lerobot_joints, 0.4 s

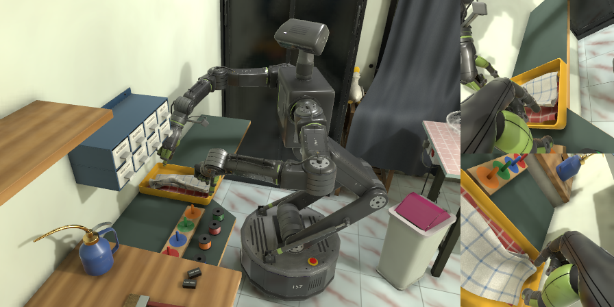R joints 91 2 -94 69 80 -47 -6, 562 148 823, 28 -5 -96, 29 96 3, 22, tips 15 21 125, 16 73 126, 6 44 74, -10 40 66, -22 39 60. L joints 80 85 -82 109 122 -60 -67, 397 319 817, 14 -6 -99, -20 98 -9, 25, tips 15 -19 124, 15 -74 125, 6 -44 74, -10 -40 66, -21 -39 59. Torso joints 264. Base. Camera 352 1298 1574, -3 -85 -53, -100 3 0
{"right_j1.pos": 91.0, "right_j2.pos": 2.0, "right_j3.pos": -93.6, "right_j4.pos": 69.3, "right_j5.pos": 79.6, "right_j6.pos": -46.7, "right_j7.pos": -5.7, "right_grip.pos": 23, "right_thumb_x.pos": 15.1, "right_thumb_y.pos": 20.8, "right_thumb_z.pos": 124.6, "right_index_x.pos": 15.6, "right_index_y.pos": 72.9, "right_index_z.pos": 125.7, "right_middle_x.pos": 6.2, "right_middle_y.pos": 43.6, "right_middle_z.pos": 74.0, "right_ring_x.pos": -9.9, "right_ring_y.pos": 40.1, "right_ring_z.pos": 66.0, "right_little_x.pos": -21.6, "right_little_y.pos": 39.4, "right_little_z.pos": 59.6, "left_j1.pos": 79.6, "left_j2.pos": 85.2, "left_j3.pos": -82.3, "left_j4.pos": 109.0, "left_j5.pos": 122.5, "left_j6.pos": -60.2, "left_j7.pos": -66.6, "left_grip.pos": 26, "left_thumb_x.pos": 15.4, "left_thumb_y.pos": -19.1, "left_thumb_z.pos": 124.2, "left_index_x.pos": 15.5, "left_index_y.pos": -73.8, "left_index_z.pos": 125.1, "left_middle_x.pos": 6.1, "left_middle_y.pos": -43.6, "left_middle_z.pos": 73.8, "left_ring_x.pos": -10.3, "left_ring_y.pos": -40.0, "left_ring_z.pos": 65.8, "left_little_x.pos": -21.2, "left_little_y.pos": -39.3, "left_little_z.pos": 59.4, "t1.pos": 263.7, "forward.pos": 0.0, "left.pos": 0.0, "turn_left.pos": 0.0}

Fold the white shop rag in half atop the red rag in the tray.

{"right_j1.pos": 88.9, "right_j2.pos": -4.2, "right_j3.pos": -93.3, "right_j4.pos": 59.9, "right_j5.pos": 79.1, "right_j6.pos": -45.0, "right_j7.pos": -9.4, "right_grip.pos": 24, "right_thumb_x.pos": 15.3, "right_thumb_y.pos": 20.7, "right_thumb_z.pos": 124.7, "right_index_x.pos": 15.5, "right_index_y.pos": 73.0, "right_index_z.pos": 125.7, "right_middle_x.pos": 5.8, "right_middle_y.pos": 43.2, "right_middle_z.pos": 73.9, "right_ring_x.pos": -9.9, "right_ring_y.pos": 40.3, "right_ring_z.pos": 65.7, "right_little_x.pos": -21.4, "right_little_y.pos": 39.4, "right_little_z.pos": 59.7, "left_j1.pos": 79.0, "left_j2.pos": 76.8, "left_j3.pos": -80.5, "left_j4.pos": 101.0, "left_j5.pos": 128.1, "left_j6.pos": -70.5, "left_j7.pos": -80.5, "left_grip.pos": 25, "left_thumb_x.pos": 15.5, "left_thumb_y.pos": -18.8, "left_thumb_z.pos": 124.2, "left_index_x.pos": 15.4, "left_index_y.pos": -74.0, "left_index_z.pos": 125.1, "left_middle_x.pos": 6.1, "left_middle_y.pos": -43.5, "left_middle_z.pos": 73.9, "left_ring_x.pos": -10.5, "left_ring_y.pos": -39.9, "left_ring_z.pos": 65.1, "left_little_x.pos": -21.6, "left_little_y.pos": -39.3, "left_little_z.pos": 59.8, "t1.pos": 263.7, "forward.pos": 0.0, "left.pos": 0.0, "turn_left.pos": 0.0}
